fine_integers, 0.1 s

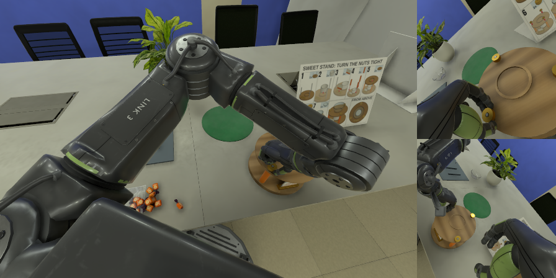R 423 -320 345, -2 -2 -100, 51 86 -2, 36, tips 15 21 125, 23 72 125, 6 73 125, -10 40 66, -22 39 60. L 356 -91 127, -2 0 -100, -84 -55 2, 22, tips 15 -28 125, 24 -64 126, 7 -66 126, -10 -40 66, -22 -39 60. Base. Head 20 50. Camera 94 23 507, 60 22 -77, 34 -94 0
42318,-31956,34460,-8232,-30126,324,3605,1512,2124,12458,2314,7202,12520,581,7256,12515,-975,3998,6589,-2153,3870,5969,35608,-9098,12708,27548,-14923,-320,2227,1488,-2767,12485,2431,-6390,12575,671,-6598,12594,-1030,-4048,6562,-2163,-3903,5951,0,0,0,3507,8791

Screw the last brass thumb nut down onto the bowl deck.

42307,-31982,34457,-8237,-30137,336,3623,1531,2135,12479,2315,7186,12517,579,7272,12521,-969,3999,6502,-2133,3864,5969,35580,-8990,12691,24136,-19941,-254,546,1545,-3834,12183,2284,-5934,12427,571,-5856,12339,-1039,-4018,6512,-2108,-3906,5873,-7,3,1,3507,8788
